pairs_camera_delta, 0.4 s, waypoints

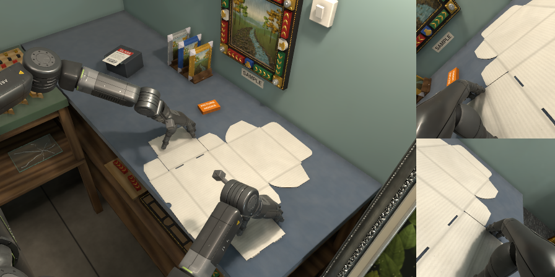R 135 238 1054, -7 75 66, 80 -35 48, 96, tips 15 -12 123, 21 106 124, 4 107 125, -13 107 122, -28 104 102. L -103 6 1292, -6 75 66, -81 35 -47, 96, tips 15 12 123, 21 -107 124, 4 -111 125, -13 -107 122, -28 -104 102. Base. Camera 928, 0 -71 -70

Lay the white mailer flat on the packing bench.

R: position x=-44 y=+26 z=-25 rotation rx=-0.4 ry=+0.5 rz=+0.8 thumb thumb_x=+0 thumb_y=+0 thumb_z=+0 index index_x=+0 index_y=-1 index_z=+0 middle middle_x=+0 middle_y=-1 middle_z=+0 ring ring_x=+0 ring_y=+0 ring_z=+0 little little_x=+0 little_y=+0 little_z=+0 | L: position x=-50 y=+29 z=-26 rotation rx=-0.3 ry=-0.2 rz=+0.4 index index_x=+0 index_y=+1 index_z=+0 middle middle_x=+0 middle_y=+7 middle_z=+2 | base forward=+0 left=+1 turn_left=+0.0
